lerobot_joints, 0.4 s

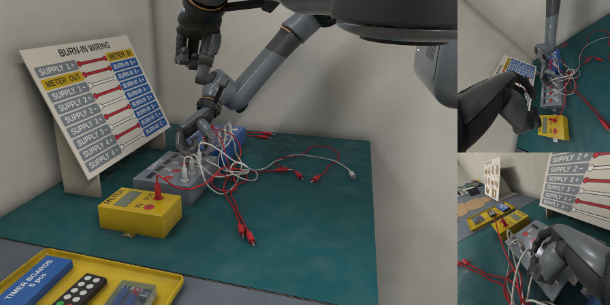R joints 72 53 -114 73 4 34 129, 579 -95 69, -43 53 -73, 85 50 -14, 0, tips 17 36 108, 25 57 109, 6 45 63, -14 43 56. L joints 51 79 -46 136 77 -51 8, 502 99 293, 17 -1 -99, -48 87 -9, 7, tips 17 -30 108, 25 -63 109, 6 -44 75, -13 -40 66. Torso joints 702. Base. Camera 252 762 424, 26 -90 -35, -96 -28 0
{"right_j1.pos": 71.9, "right_j2.pos": 53.1, "right_j3.pos": -113.5, "right_j4.pos": 73.2, "right_j5.pos": 3.6, "right_j6.pos": 33.6, "right_j7.pos": 129.1, "right_grip.pos": 0, "right_thumb_x.pos": 17.1, "right_thumb_y.pos": 35.7, "right_thumb_z.pos": 107.9, "right_index_x.pos": 24.9, "right_index_y.pos": 57.4, "right_index_z.pos": 109.3, "right_middle_x.pos": 5.6, "right_middle_y.pos": 45.4, "right_middle_z.pos": 63.2, "right_ring_x.pos": -13.6, "right_ring_y.pos": 42.8, "right_ring_z.pos": 56.5, "left_j1.pos": 51.5, "left_j2.pos": 79.3, "left_j3.pos": -46.0, "left_j4.pos": 135.7, "left_j5.pos": 77.4, "left_j6.pos": -51.4, "left_j7.pos": 7.9, "left_grip.pos": 8, "left_thumb_x.pos": 17.4, "left_thumb_y.pos": -29.9, "left_thumb_z.pos": 107.9, "left_index_x.pos": 25.4, "left_index_y.pos": -63.1, "left_index_z.pos": 109.1, "left_middle_x.pos": 5.6, "left_middle_y.pos": -44.1, "left_middle_z.pos": 75.0, "left_ring_x.pos": -13.1, "left_ring_y.pos": -40.3, "left_ring_z.pos": 66.5, "t1.pos": 701.6, "forward.pos": 0.0, "left.pos": 0.0, "turn_left.pos": 0.0}

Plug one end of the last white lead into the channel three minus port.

{"right_j1.pos": 71.7, "right_j2.pos": 52.6, "right_j3.pos": -113.6, "right_j4.pos": 72.6, "right_j5.pos": 3.8, "right_j6.pos": 33.6, "right_j7.pos": 129.0, "right_grip.pos": 0, "right_thumb_x.pos": 20.1, "right_thumb_y.pos": 54.7, "right_thumb_z.pos": 96.9, "right_index_x.pos": 22.9, "right_index_y.pos": 39.4, "right_index_z.pos": 97.4, "right_middle_x.pos": 5.6, "right_middle_y.pos": 45.4, "right_middle_z.pos": 63.1, "right_ring_x.pos": -13.5, "right_ring_y.pos": 42.9, "right_ring_z.pos": 56.5, "left_j1.pos": 51.5, "left_j2.pos": 79.1, "left_j3.pos": -46.1, "left_j4.pos": 135.5, "left_j5.pos": 77.5, "left_j6.pos": -51.5, "left_j7.pos": 7.8, "left_grip.pos": 8, "left_thumb_x.pos": 17.3, "left_thumb_y.pos": -29.9, "left_thumb_z.pos": 107.9, "left_index_x.pos": 25.7, "left_index_y.pos": -63.4, "left_index_z.pos": 109.0, "left_middle_x.pos": 5.6, "left_middle_y.pos": -43.9, "left_middle_z.pos": 74.7, "left_ring_x.pos": -13.2, "left_ring_y.pos": -40.6, "left_ring_z.pos": 66.4, "t1.pos": 701.5, "forward.pos": 0.0, "left.pos": 0.0, "turn_left.pos": 0.0}
